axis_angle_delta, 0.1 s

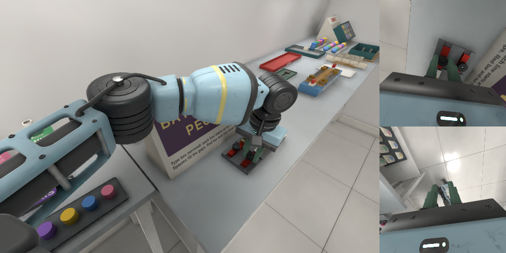R 361 -383 985, 0 2 -100, -49 -87 -1, 26. L 598 -17 842, 0 1 -100, 35 94 1, 22. Base. Head 21 40. Camera 218 30 1241, 71 27 -65, 36 -93 0

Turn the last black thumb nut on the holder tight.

right position: 0.0 0.0 0.0
left position: -0.2 -0.1 -0.1; rotation: -0.01 0.02 -1.00 19.9; gripper: 0.0
base: 0.0 0.0 0.0
